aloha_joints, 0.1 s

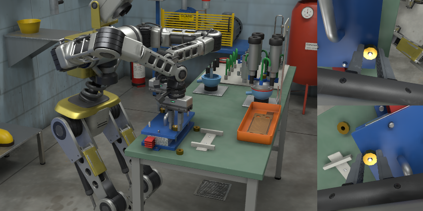R joints 112 14 -124 100 -71 60 159, 411 -38 60, 0 0 -100, -99 -10 0, 24. L joints 88 31 -97 134 83 -85 -161, 269 77 61, 0 0 -100, -99 -11 0, 24. Torso joints 327. Base. Camera 1244 -1232 708, -57 74 -36, 80 61 0
[1.543, 0.547, -1.698, 2.338, 1.457, -1.489, -2.805, 0.22, 1.960, 0.238, -2.163, 1.745, -1.233, 1.047, 2.767, 0.22, 0.327, 0.000, 0.000, 0.000]

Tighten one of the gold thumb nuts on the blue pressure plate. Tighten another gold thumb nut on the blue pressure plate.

[1.543, 0.544, -1.697, 2.335, 1.457, -1.489, -2.804, 0.00, 1.959, 0.238, -2.163, 1.744, -1.233, 1.048, 2.767, 0.00, 0.327, 0.000, 0.000, 0.000]
